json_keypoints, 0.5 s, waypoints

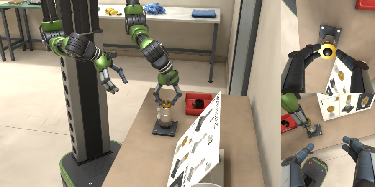R 549 -102 245, 51 34 -79, 55 -84 -1, 74, tips 0 -46 145, 12 45 147, -12 45 147. L 620 90 142, -3 -3 -100, 65 76 -4, 37, tips 0 27 144, 12 -26 146, -12 -27 146. Base. Camera 1539 -621 765, -76 47 -45, 54 84 -1
{"right": {"points": [487.7, -143.0, 339.9, 523.4, -62.6, 245.7, 574.7, -141.1, 244.8], "thumb": [0.0, -45.9, 145.3], "index": [11.5, 45.5, 146.5], "middle": [-11.5, 44.6, 146.7]}, "left": {"points": [623.4, 93.4, 262.2, 638.7, 111.4, 141.1, 601.7, 68.5, 143.4], "thumb": [0.0, 27.4, 144.4], "index": [11.5, -26.0, 146.3], "middle": [-11.5, -26.6, 146.0]}, "base": [0.0, 0.0, 0.000]}

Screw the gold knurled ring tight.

{"right": {"points": [487.2, -142.7, 340.0, 522.7, -62.1, 245.8, 574.3, -141.0, 245.0], "index": [11.5, 45.5, 146.4]}, "left": {"points": [620.1, 94.0, 264.3, 621.5, 124.6, 143.1, 618.6, 54.8, 145.6], "thumb": [0.0, 35.6, 144.7], "index": [11.5, -34.8, 146.7], "middle": [-11.5, -34.4, 146.4]}, "base": [0.1, 0.0, 0.000]}
